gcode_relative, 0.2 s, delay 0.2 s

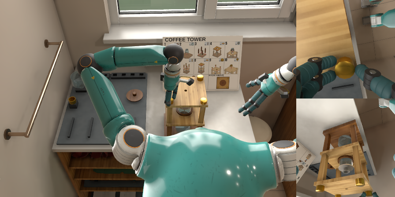R 328 -171 1133, 14 53 -84, -97 24 0, 126, tips 0 -75 146, 12 74 147, -12 74 147. L 318 126 1108, 1 3 -100, -98 18 -1, 25, tips 0 22 145, 12 -20 146, -12 -21 147. Base. Camera -471 96 1971, 67 10 -74, 11 -99 -4

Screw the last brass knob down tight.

T2 G91 G1 X0.6 Y-0.3 Z-0.3 A0.1 B0.1 C25.7 S32.3
